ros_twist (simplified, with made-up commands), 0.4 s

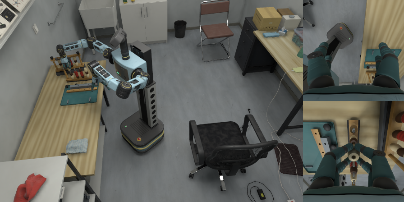R 365 -648 953, 0 0 -100, -59 -81 0, 2, tips 19 -8 131, 19 10 130, -19 11 130, -19 -10 130. L 348 37 1126, 0 0 -100, 81 -59 0, 112, tips 19 66 131, 19 -66 131, -19 -66 131, -19 66 131. Base. Camera 784 1250 2262, -41 -54 -74, -76 65 -5

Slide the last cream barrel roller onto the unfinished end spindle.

right_twist: {linear: {x: 0.000, y: 0.000, z: -0.070}, angular: {x: 0.00, y: 0.00, z: 0.00}}
right_gripper: {position: 0.000}
right_thumb: {thumb_x: 0.000, thumb_y: 0.000, thumb_z: 0.000}
right_index: {index_x: 0.000, index_y: 0.000, index_z: 0.000}
right_middle: {middle_x: 0.000, middle_y: -0.002, middle_z: -0.001}
right_ring: {ring_x: 0.000, ring_y: 0.003, ring_z: -0.001}
left_twist: {linear: {x: 0.000, y: 0.000, z: 0.000}, angular: {x: 0.00, y: 0.00, z: 0.00}}
left_gripper: {position: 0.112}
left_thumb: {thumb_x: 0.000, thumb_y: 0.000, thumb_z: 0.000}
left_index: {index_x: 0.000, index_y: 0.000, index_z: 0.000}
left_middle: {middle_x: 0.000, middle_y: 0.000, middle_z: 0.000}
left_ring: {ring_x: 0.000, ring_y: 0.000, ring_z: 0.000}
cmd_vel: {linear: {x: 0.000, y: 0.000}, angular: {z: 0.000}}
